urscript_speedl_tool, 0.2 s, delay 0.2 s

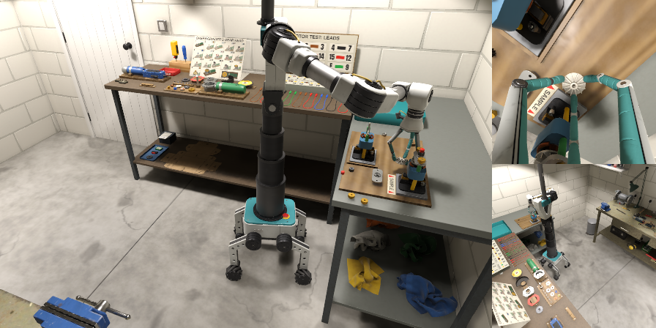R 648 752 1167, 0 100 0, 98 0 -20, 45, tips 0 -29 199, 25 14 199, -24 14 199. Base. Camera 1658, -1 54 84, 100 2 0

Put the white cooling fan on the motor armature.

speedl(in_tool([0.107, -0.185, -0.206, -0.01, 0.00, 0.23]), a=5)
rq_move(211)
set_thumb([0.000, 0.000, 0.000])
set_index([0.000, 0.000, 0.000])
set_middle([0.000, 0.000, 0.000])
set_base([0.000, 0.000, 0.00])
